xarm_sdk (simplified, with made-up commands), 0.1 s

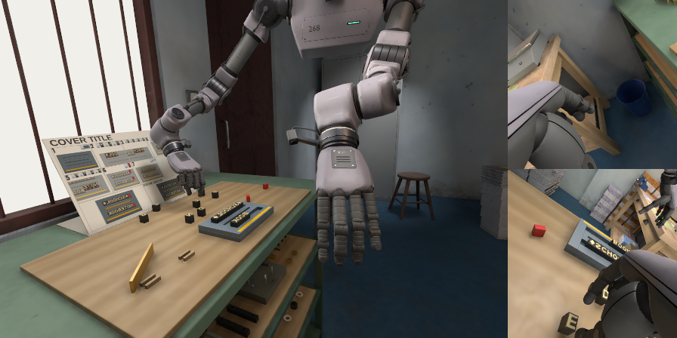R 318 -442 66, 1 0 -100, 42 91 0, 16, tips 15 25 124, 22 68 126, 5 43 74, -11 40 66, -27 38 59. L 621 -39 105, 0 0 -100, -100 0 0, 96, tips 15 12 123, 26 -105 124, 5 -106 125, -16 -106 122, -40 -102 103. Base. Camera 990 -59 292, -95 -25 -21, -24 97 -5
right.set_servo_cartesian([318.3, -442.1, 65.9, 179.7, 0.3, 155.2])
right.set_gripper_position(143)
right.move_thumb(14.5, 24.6, 124.3)
right.move_index(22.4, 68.2, 125.6)
right.move_middle(5.0, 43.4, 74.5)
right.move_ring(-11.3, 40.0, 66.0)
right.move_little(-27.0, 37.6, 59.3)
left.set_servo_cartesian([621.5, -38.6, 104.5, -180.0, 0.0, -90.0])
left.set_gripper_position(850)
left.move_thumb(15.0, 12.0, 123.1)
left.move_index(25.9, -105.4, 124.4)
left.move_middle(5.0, -106.2, 125.3)
left.move_ring(-16.1, -106.3, 121.7)
left.move_little(-39.7, -102.0, 103.2)
base.move(0.0, 0.0, 0.0)

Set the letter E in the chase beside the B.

right.set_servo_cartesian([316.4, -444.8, 61.6, 179.9, 0.3, 155.3])
right.set_gripper_position(142)
right.move_thumb(14.5, 24.7, 124.3)
right.move_index(22.1, 68.2, 125.6)
right.move_middle(5.0, 43.9, 74.1)
right.move_ring(-11.3, 39.7, 66.0)
right.move_little(-27.3, 37.7, 59.1)
left.set_servo_cartesian([621.5, -38.0, 104.5, -180.0, 0.0, -90.0])
base.move(0.1, 0.0, 0.0)
